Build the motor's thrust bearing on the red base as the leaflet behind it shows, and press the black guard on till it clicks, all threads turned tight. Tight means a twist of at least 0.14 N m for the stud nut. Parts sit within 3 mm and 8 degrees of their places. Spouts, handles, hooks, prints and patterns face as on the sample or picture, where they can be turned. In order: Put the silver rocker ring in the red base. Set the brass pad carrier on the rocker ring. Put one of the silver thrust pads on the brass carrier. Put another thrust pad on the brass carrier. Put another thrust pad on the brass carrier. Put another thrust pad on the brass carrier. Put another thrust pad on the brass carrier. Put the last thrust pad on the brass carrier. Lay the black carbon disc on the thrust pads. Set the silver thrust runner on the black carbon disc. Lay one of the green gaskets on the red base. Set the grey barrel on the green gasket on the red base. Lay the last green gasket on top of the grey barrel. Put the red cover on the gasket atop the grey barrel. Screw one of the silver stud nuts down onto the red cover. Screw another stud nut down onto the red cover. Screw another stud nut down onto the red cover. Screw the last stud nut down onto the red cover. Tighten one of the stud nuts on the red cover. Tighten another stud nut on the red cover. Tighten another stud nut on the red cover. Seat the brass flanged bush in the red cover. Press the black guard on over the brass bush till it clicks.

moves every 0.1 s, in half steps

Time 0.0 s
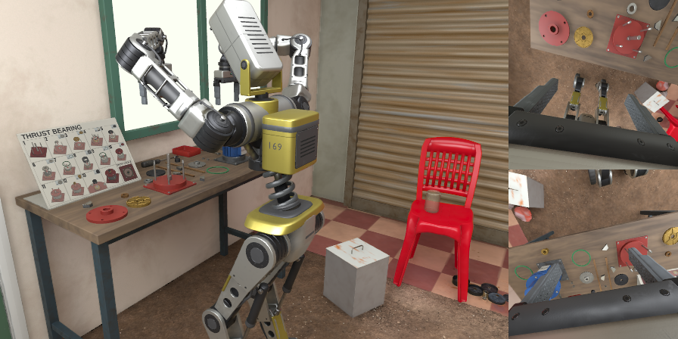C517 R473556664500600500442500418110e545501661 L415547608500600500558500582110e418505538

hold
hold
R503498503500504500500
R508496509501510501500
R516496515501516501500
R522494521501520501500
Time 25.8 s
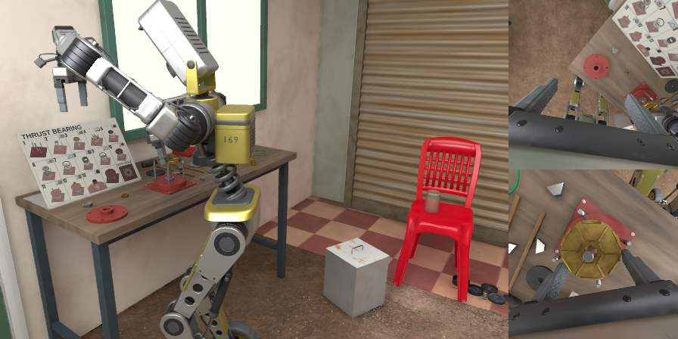C517 R407617653519598503515500401089e446555703 L356547572500600500512500599110e393506512

R500568500
R500566500
R500550500
R500534500
R500520500
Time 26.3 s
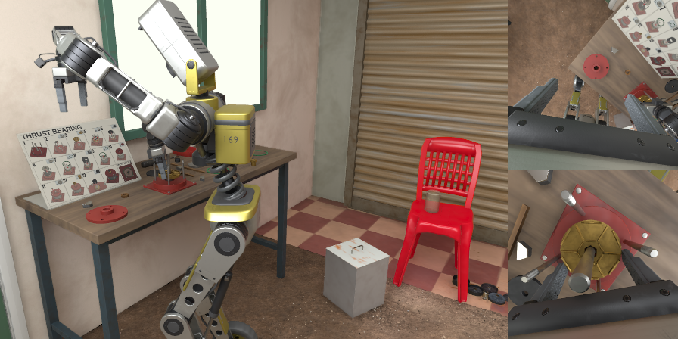C517 R406631653519598503515500401089e444559703 L356547572500600500512500599110e393506512

R501516499
R501508499
hold
hold
R500498500
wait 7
R500500500500500500510
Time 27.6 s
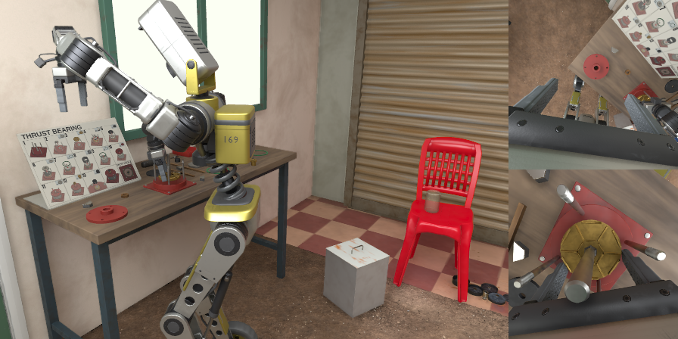C517 R407633653519598503515500401089e444559702 L356547572500600500512500599110e393506512

R500500500500500500505
hold
hold
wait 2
R500470500 L497536511500484500460
R501440499 L492574524500466503460
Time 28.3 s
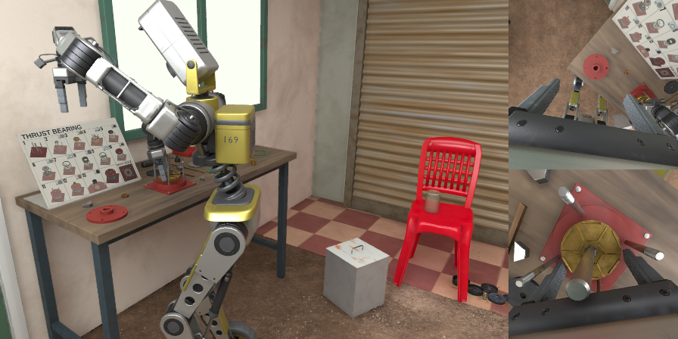C517 R406631653519598503515500401094e444559703 L356550573500600500507500600089e393506512

R501422499 L489596529500456503460
R500416500 L487600530500452503464e483520523
R496410501500506500500 L488604532500452503500e483520529
R491410502500514500500 L488604532500452503500e480524534
R481412506500530503500 L488602532500452503500e480530537
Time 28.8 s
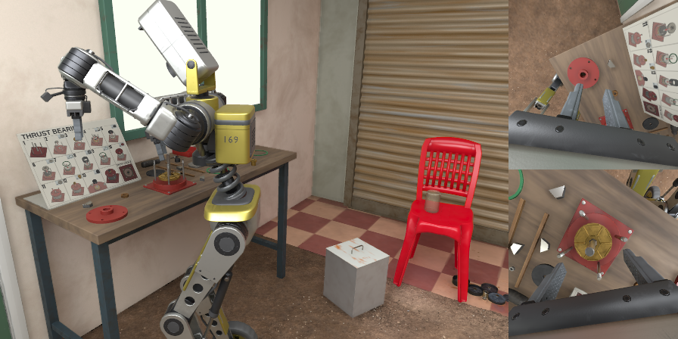C517 R406608653518598502510500401094e447553703 L353576581498600499465500594034e387512519

R473416511501544504500 L486602532498452504500e481534544
R465432515501556504500 L487602533498452504500e482538549
R461452516500562506500 L488602532498452504500e483542553
R458470516501566507500 L488602532500452503500e484548554
R458484516504566507500 L488602532500452503500e484556554
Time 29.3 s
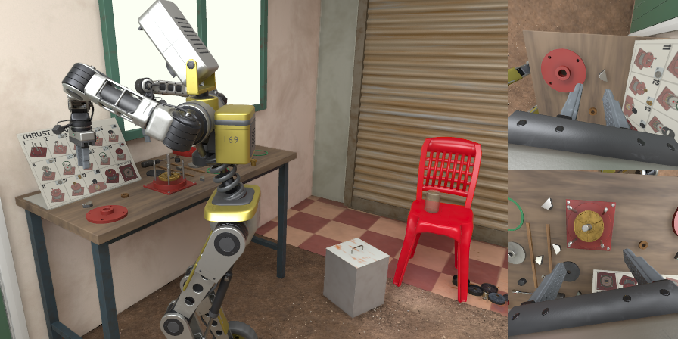C517 R397592657512599495461500408094e446550703 L349604590496600496428500570034e382524532

R458496516504566504500 L487602530497452503500e483574550
R458502519504564504500 L489602529497452503500e484588544
R458510519505564506500 L490594528499456501500e490588536
R459514518505566506500 L492578524499462501500e494584529
R461520519507566505500 L496546514500478503500e496552517
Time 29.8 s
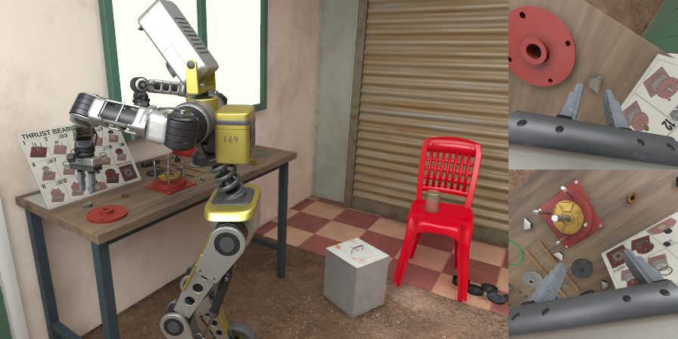C517 R385593662504600494415500447094e444549703 L347629597498600492406501535034e379545544

R459522521507564505500 L498516504e498516504
R461526519507564502500 Le499500496
R464528519507564502500 L500498500500500500500
R467526517507554502500 L500500500
R475520514504542502500
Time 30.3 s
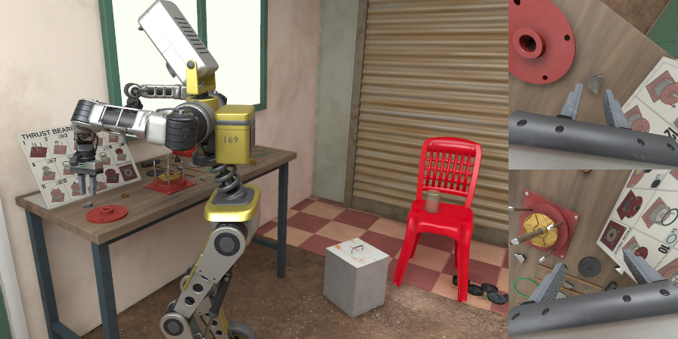C517 R375599667501600499400501501094e439550701 L347631598497600492405500532034e379548544

R487512506501524501500
R496504501
hold
hold
L497518500
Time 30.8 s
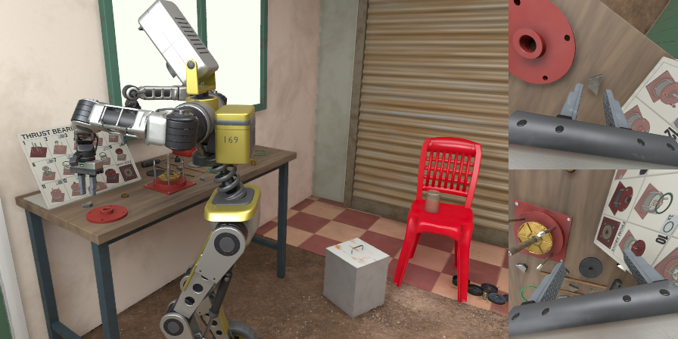C517 R374601668500600500401500512094e438551701 L346631598497600492405500532034e379548544

L496536498500502500500e497536503
L497542497e497540497
L497534497
L500524500
L501518501
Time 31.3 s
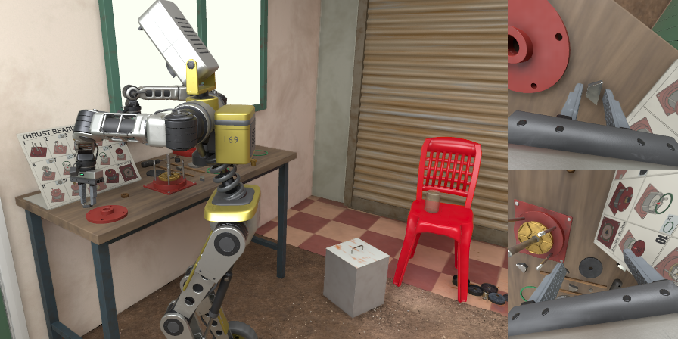C517 R374601668500600500401500512094e438551701 L346640598497600492405500532034e379555544

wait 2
L500500500
hold
L500500500500500500475
hold
L499500499
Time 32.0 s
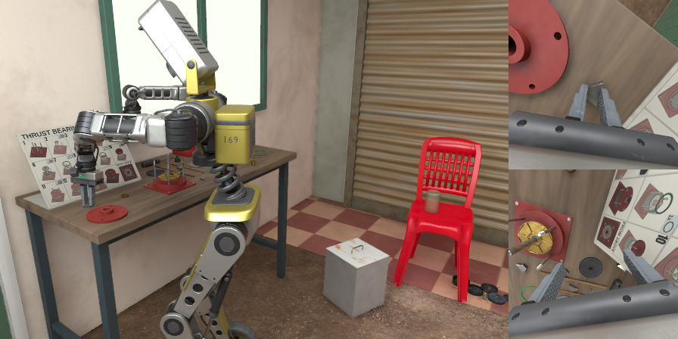C517 R374601668500600500401500512094e438551701 L346641598497600492405500533020e379556545

hold
hold
hold
L500472500
L500442500
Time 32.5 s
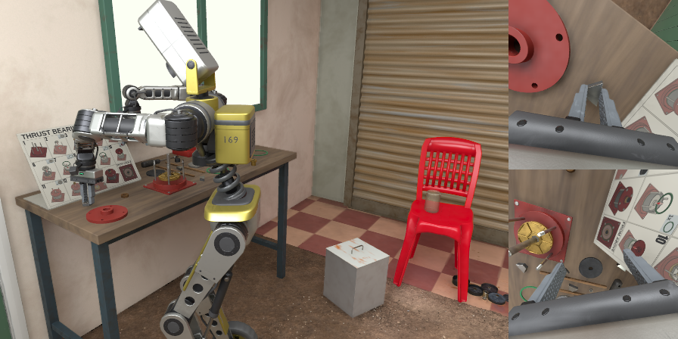C517 R374601668500600500401500512094e438551701 L346637597497600492405500533020e379555544

L500418500
L503408500
L500404500
L500404500
L500406500
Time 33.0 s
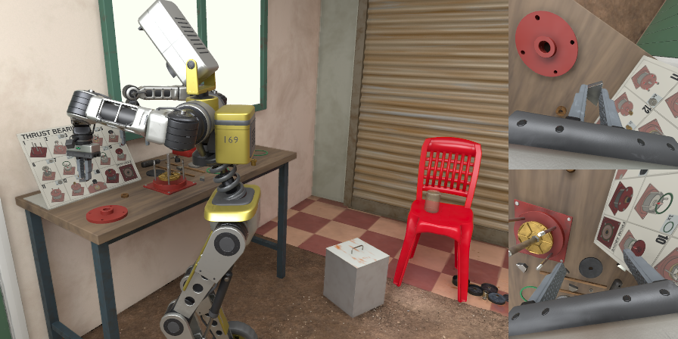C517 R374601668500600500401500512094e438551701 L346613597497600492405500532020e379541540

L500410500
L500426500
L500444500
L500470500
hold
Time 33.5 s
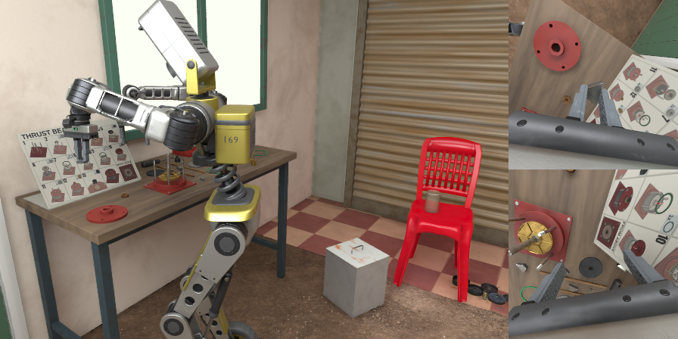C517 R374601668500600500401500512094e438551701 L346598597497600492405500532020e381532539

L500500500
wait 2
B500500505
B500500513
B500500523
R499500499 L500500497 B500500532
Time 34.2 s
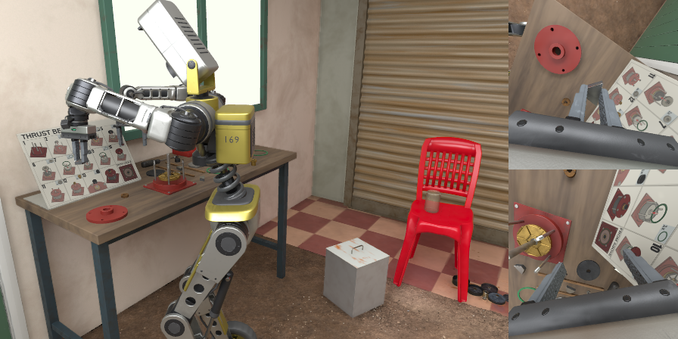C517 R370601665500600500400500508094e433551700 L345598593497600492404500529020e382532536

B500500541
R499500499 B500500549
B500500556
L499500499 B500500563
R500500497 B500500569
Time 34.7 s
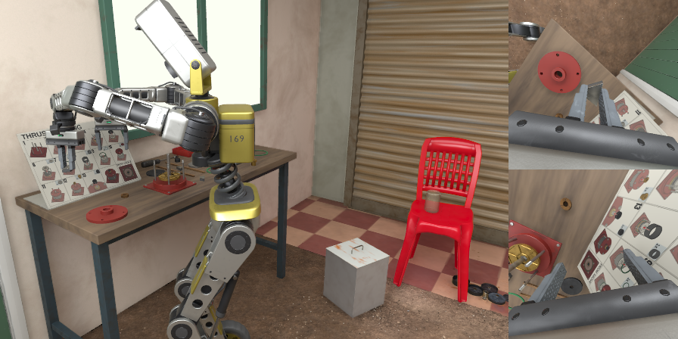C517 R355601644500600500401500489094e410551691 L344598570499600491401500511020e391532520

L500500497 B500500574
B500500577
B500500580
B500500582
B500500583
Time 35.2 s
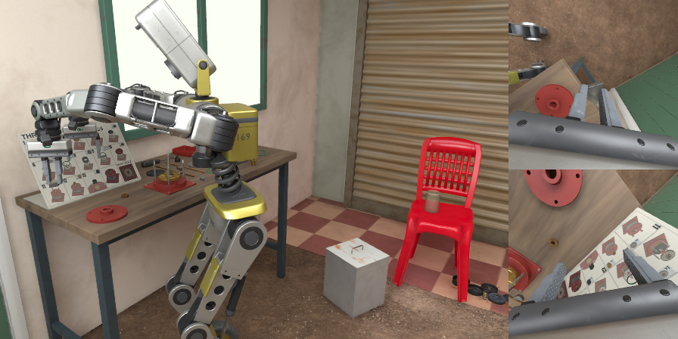C517 R340601609500600500408500461094e379551669 L350598534501600492402500482020e409532500

B500500583
B500500581
B500500578
B500500574
B500500570
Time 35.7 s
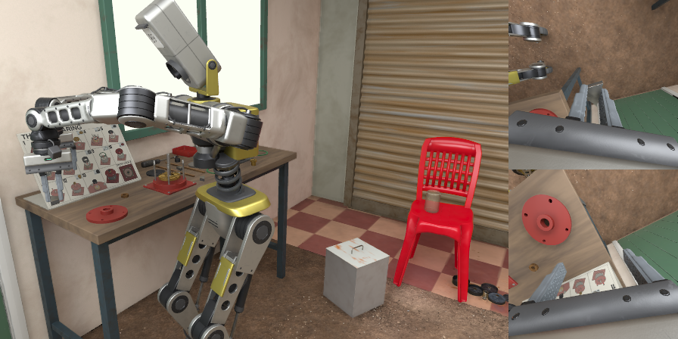C517 R335601573500600500421500438094e355551639 L365598504504600492410500456020e434532486

B500500564
B500500557
R499500501 B500500550
B500500542
L499500501 B500500533
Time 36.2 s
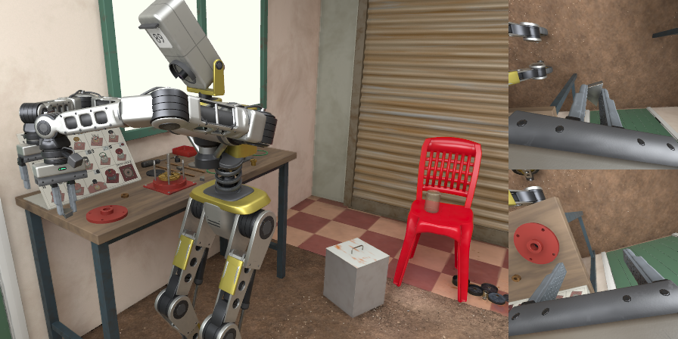C517 R339601543500600500438500422094e344551614 L384598482505600493422500437020e452532480

R500500503 B500500524
B500500515
R500500503 L497498503 B499500506
B494500501
B484500499
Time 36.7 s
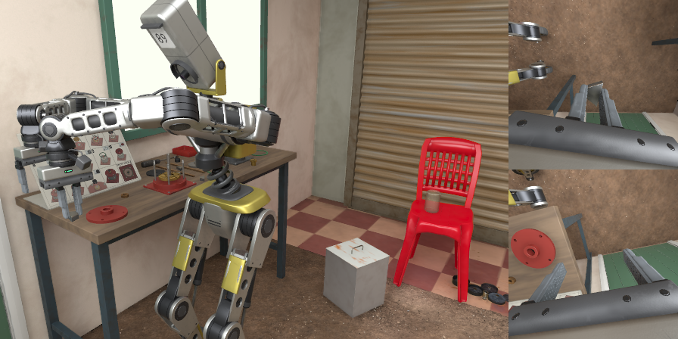C517 R341601537500600500442500419094e343551609 L389598479506600494426500433020e457532481

B473500500
B462500500
B453500501
B446500501
B440500501
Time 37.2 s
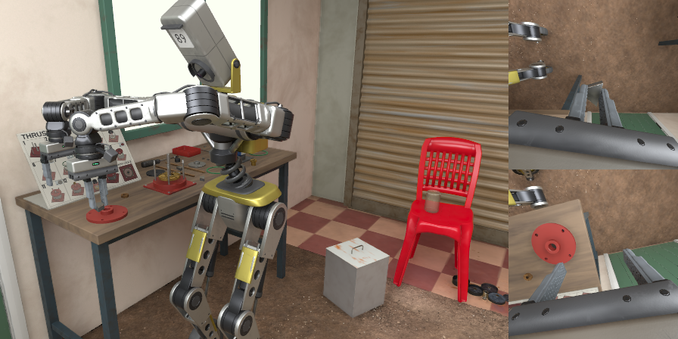C517 R353601554500600500442500419094e355551626 L401598496506600494426500433020e469532498

B435500500
B432500500
B431500500
B433500501
L501500499 B436500501
